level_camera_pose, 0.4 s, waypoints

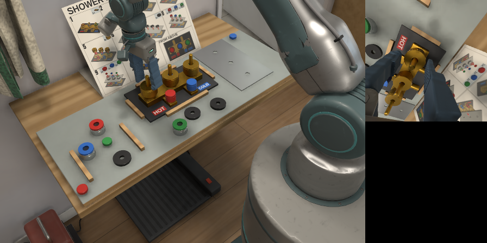R -151 670 814, 0 100 1, -77 0 64, 55. Camera 773, -3 73 68, 100 4 0
R462668454500600501423500564055

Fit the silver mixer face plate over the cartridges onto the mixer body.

R473655466500600501402500522014
